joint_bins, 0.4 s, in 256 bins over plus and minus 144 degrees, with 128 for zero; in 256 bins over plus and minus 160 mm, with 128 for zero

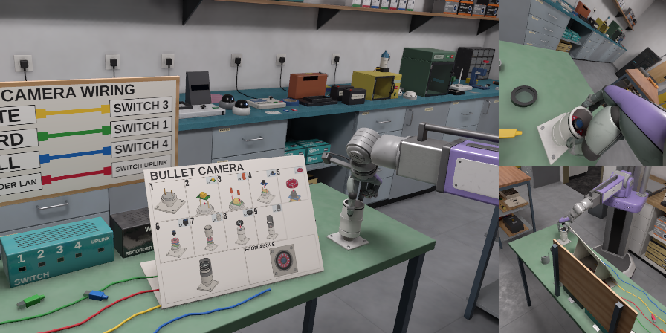R joints 12 86 70 -35 -75 77, 619 -217 103, 1 1 -100, 13 -99 -1, 49, tips 16 14 122, 25 78 123, 6 77 123, -8 29 64, -17 31 56. Torso joints 694. Base. Camera 300 890 604, 47 -81 -35, -85 -53 8

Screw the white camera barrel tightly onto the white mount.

129 128 196 133 104 162 93 127 128 129 128 128 128 128 128 128 128 128 128 128 128 128 128 128 128 128
